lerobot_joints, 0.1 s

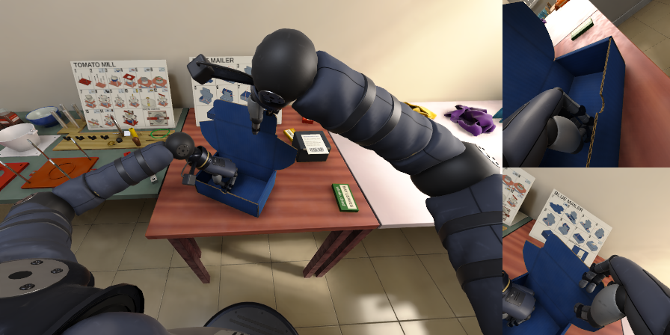R joints 88 3 -63 106 44 -104 75, 483 113 284, 19 15 -97, 95 20 22, 24, tips 15 27 125, 24 67 125, 6 67 125, -10 40 66, -22 40 59. L joints 37 58 -43 112 80 -63 -23, 470 204 15, 1 -1 -100, -46 89 -1, 0, tips 15 -50 118, 24 -43 123, 6 -35 120, -10 -42 60, -22 -41 55. Torso joints 612. Base. Camera 123 21 524, 66 19 -73, 28 -96 0
{"right_j1.pos": 87.7, "right_j2.pos": 3.0, "right_j3.pos": -62.9, "right_j4.pos": 106.1, "right_j5.pos": 44.2, "right_j6.pos": -103.6, "right_j7.pos": 74.5, "right_grip.pos": 25, "right_thumb_x.pos": 14.8, "right_thumb_y.pos": 27.4, "right_thumb_z.pos": 124.6, "right_index_x.pos": 23.9, "right_index_y.pos": 66.7, "right_index_z.pos": 125.3, "right_middle_x.pos": 5.8, "right_middle_y.pos": 66.8, "right_middle_z.pos": 125.0, "right_ring_x.pos": -9.7, "right_ring_y.pos": 40.5, "right_ring_z.pos": 66.2, "right_little_x.pos": -21.7, "right_little_y.pos": 39.5, "right_little_z.pos": 59.2, "left_j1.pos": 37.0, "left_j2.pos": 57.8, "left_j3.pos": -42.9, "left_j4.pos": 112.5, "left_j5.pos": 80.0, "left_j6.pos": -63.4, "left_j7.pos": -23.1, "left_grip.pos": 0, "left_thumb_x.pos": 14.7, "left_thumb_y.pos": -50.2, "left_thumb_z.pos": 117.6, "left_index_x.pos": 24.0, "left_index_y.pos": -43.2, "left_index_z.pos": 122.8, "left_middle_x.pos": 5.6, "left_middle_y.pos": -35.2, "left_middle_z.pos": 120.5, "left_ring_x.pos": -9.7, "left_ring_y.pos": -41.7, "left_ring_z.pos": 60.5, "left_little_x.pos": -21.5, "left_little_y.pos": -40.6, "left_little_z.pos": 54.9, "t1.pos": 611.9, "forward.pos": 0.0, "left.pos": 0.0, "turn_left.pos": 0.0}

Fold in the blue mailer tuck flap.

{"right_j1.pos": 93.9, "right_j2.pos": -0.1, "right_j3.pos": -65.0, "right_j4.pos": 99.2, "right_j5.pos": 46.8, "right_j6.pos": -105.6, "right_j7.pos": 82.1, "right_grip.pos": 26, "right_thumb_x.pos": 14.5, "right_thumb_y.pos": 27.2, "right_thumb_z.pos": 124.6, "right_index_x.pos": 24.0, "right_index_y.pos": 66.6, "right_index_z.pos": 125.3, "right_middle_x.pos": 5.9, "right_middle_y.pos": 66.7, "right_middle_z.pos": 125.0, "right_ring_x.pos": -9.8, "right_ring_y.pos": 40.0, "right_ring_z.pos": 65.5, "right_little_x.pos": -21.5, "right_little_y.pos": 39.5, "right_little_z.pos": 59.3, "left_j1.pos": 36.4, "left_j2.pos": 57.4, "left_j3.pos": -43.5, "left_j4.pos": 111.5, "left_j5.pos": 79.4, "left_j6.pos": -63.0, "left_j7.pos": -23.9, "left_grip.pos": 0, "left_thumb_x.pos": 8.5, "left_thumb_y.pos": -44.7, "left_thumb_z.pos": 118.9, "left_index_x.pos": 29.9, "left_index_y.pos": -52.2, "left_index_z.pos": 126.5, "left_middle_x.pos": -0.4, "left_middle_y.pos": -49.0, "left_middle_z.pos": 128.6, "left_ring_x.pos": -9.8, "left_ring_y.pos": -41.7, "left_ring_z.pos": 60.4, "left_little_x.pos": -21.2, "left_little_y.pos": -40.6, "left_little_z.pos": 55.0, "t1.pos": 609.0, "forward.pos": 0.0, "left.pos": 0.0, "turn_left.pos": 0.0}
